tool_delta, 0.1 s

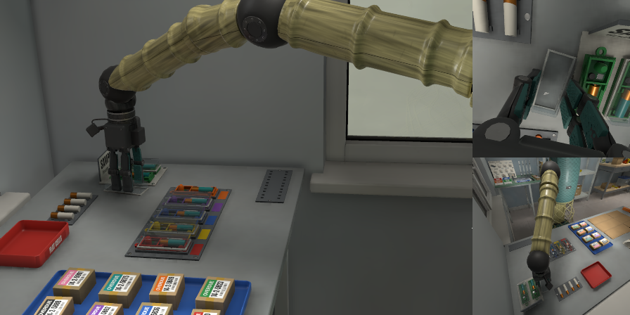R -280 626 1549, 0 100 0, 35 0 94, 42. Base. Camera 655, -1 35 94, 100 4 0

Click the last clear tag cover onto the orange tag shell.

R499500482500500500487 B500500500
